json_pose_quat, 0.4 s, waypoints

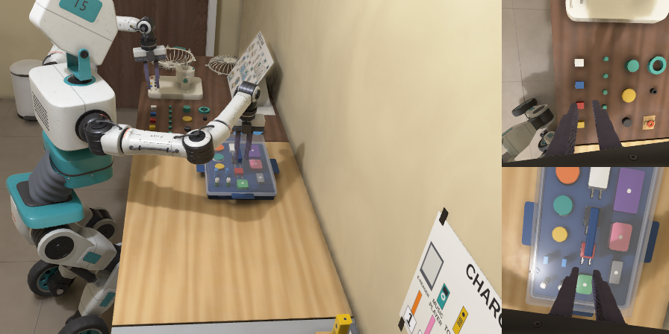R 524 -326 124, 2 3 -100, 89 -46 0, 24. L 465 279 152, 7 -8 -99, 94 -32 10, 26. Base. Camera -403 -1572 1091, 52 66 -55, 82 -56 10
{"right": {"position": [0.524, -0.326, 0.124], "rotation": [0.010, -0.855, -0.519, -0.016], "gripper": 0.024}, "left": {"position": [0.465, 0.279, 0.152], "rotation": [0.055, 0.813, 0.580, 0.006], "gripper": 0.026}, "base": [0.000, 0.000, 0.000]}

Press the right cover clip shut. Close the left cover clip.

{"right": {"position": [0.469, -0.432, 0.107], "rotation": [0.032, -0.853, -0.519, -0.048]}, "left": {"position": [0.537, 0.144, 0.141], "rotation": [0.148, 0.816, 0.559, 0.016]}}
